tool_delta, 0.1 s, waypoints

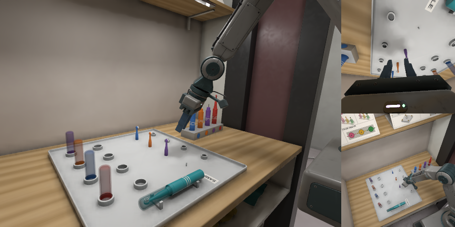R 44 176 613, -37 91 17, -41 0 -91, 33. Base. Camera 284, 1 21 98, 100 -3 0

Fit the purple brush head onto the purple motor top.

R501528518500500499500 B501500500
